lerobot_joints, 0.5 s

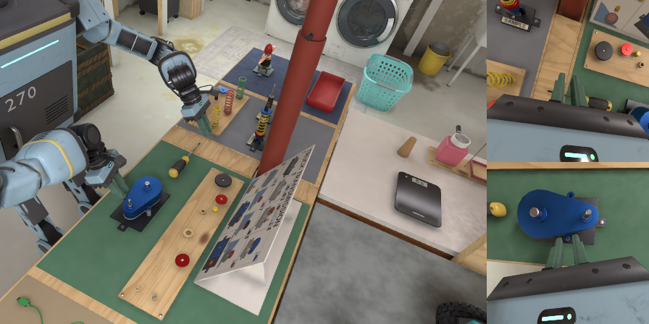R joints 100 23 -112 124 -131 74 96, 384 -47 66, 41 10 -91, 26 -97 1, 19. L joints 49 49 -39 120 -141 90 50, 491 285 116, 51 2 -86, 6 -100 1, 12. Torso joints 498. Base. Camera 841 -521 884, -17 68 -71, 91 39 16
{"right_j1.pos": 99.9, "right_j2.pos": 23.2, "right_j3.pos": -111.8, "right_j4.pos": 123.7, "right_j5.pos": -130.9, "right_j6.pos": 73.9, "right_j7.pos": 95.8, "right_grip.pos": 17, "left_j1.pos": 48.6, "left_j2.pos": 48.9, "left_j3.pos": -38.8, "left_j4.pos": 119.6, "left_j5.pos": -140.6, "left_j6.pos": 89.9, "left_j7.pos": 50.4, "left_grip.pos": 11, "t1.pos": 498.4, "forward.pos": 0.0, "left.pos": 0.0, "turn_left.pos": 0.0}

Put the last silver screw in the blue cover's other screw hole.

{"right_j1.pos": 102.3, "right_j2.pos": 24.8, "right_j3.pos": -110.1, "right_j4.pos": 124.3, "right_j5.pos": -127.2, "right_j6.pos": 74.1, "right_j7.pos": 94.3, "right_grip.pos": 22, "left_j1.pos": 48.6, "left_j2.pos": 48.9, "left_j3.pos": -38.9, "left_j4.pos": 119.5, "left_j5.pos": -140.6, "left_j6.pos": 89.9, "left_j7.pos": 50.4, "left_grip.pos": 11, "t1.pos": 498.5, "forward.pos": 0.1, "left.pos": -0.2, "turn_left.pos": 0.0}
